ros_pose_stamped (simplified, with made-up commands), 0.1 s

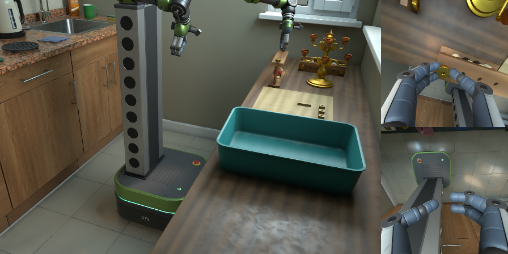R 141 -146 982, -13 -1 -99, 6 -100 1, 19, tips 0 -19 130, 12 18 131, -12 17 130. L 522 467 916, 0 0 -100, 24 -97 0, 17, tips 0 17 145, 12 -16 146, -12 -17 146. Base. Camera 684 -1462 1376, -30 83 -46, 93 35 3
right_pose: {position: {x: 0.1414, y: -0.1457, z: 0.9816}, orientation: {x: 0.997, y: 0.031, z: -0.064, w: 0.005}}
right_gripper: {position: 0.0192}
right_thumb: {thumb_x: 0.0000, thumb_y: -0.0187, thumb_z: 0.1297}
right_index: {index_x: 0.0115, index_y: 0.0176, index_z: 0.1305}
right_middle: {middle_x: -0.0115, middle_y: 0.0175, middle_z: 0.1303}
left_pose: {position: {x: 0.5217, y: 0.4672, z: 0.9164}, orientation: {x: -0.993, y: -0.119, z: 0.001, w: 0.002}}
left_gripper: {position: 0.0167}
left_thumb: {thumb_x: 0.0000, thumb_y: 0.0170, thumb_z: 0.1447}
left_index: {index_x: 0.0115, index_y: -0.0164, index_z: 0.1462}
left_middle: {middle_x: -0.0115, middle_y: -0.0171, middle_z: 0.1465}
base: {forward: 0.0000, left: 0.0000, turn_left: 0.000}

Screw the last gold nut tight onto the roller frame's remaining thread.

right_pose: {position: {x: 0.1415, y: -0.1458, z: 0.9816}, orientation: {x: 0.997, y: 0.031, z: -0.064, w: 0.004}}
right_gripper: {position: 0.0193}
right_index: {index_x: 0.0115, index_y: 0.0177, index_z: 0.1300}
right_middle: {middle_x: -0.0115, middle_y: 0.0176, middle_z: 0.1302}
left_pose: {position: {x: 0.5214, y: 0.4665, z: 0.9163}, orientation: {x: -0.983, y: 0.181, z: 0.002, w: -0.002}}
left_gripper: {position: 0.0018}
left_thumb: {thumb_x: 0.0000, thumb_y: 0.0060, thumb_z: 0.1407}
left_index: {index_x: 0.0115, index_y: -0.0084, index_z: 0.1432}
left_middle: {middle_x: -0.0115, middle_y: -0.0071, middle_z: 0.1435}
